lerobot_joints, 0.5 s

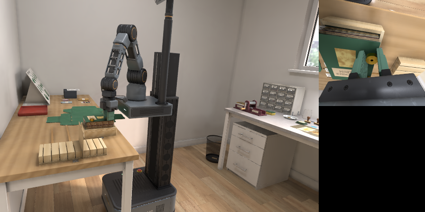R joints -43 27 127 0 26 -156, 318 244 105, 0 0 -100, -34 94 0, 24. Torso joints 551. Base. Camera 612 1355 460, -47 -85 -23, -88 47 8
{"j1.pos": -43.5, "j2.pos": 26.6, "j3.pos": 126.9, "j4.pos": -0.3, "j5.pos": 26.3, "j6.pos": -156.0, "grip.pos": 25, "t1.pos": 550.9, "forward.pos": 0.0, "left.pos": 0.0, "turn_left.pos": 0.0}

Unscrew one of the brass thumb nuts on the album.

{"j1.pos": -43.5, "j2.pos": 26.6, "j3.pos": 126.9, "j4.pos": -0.2, "j5.pos": 26.3, "j6.pos": -167.6, "grip.pos": 41, "t1.pos": 550.9, "forward.pos": 0.0, "left.pos": 0.0, "turn_left.pos": 0.0}
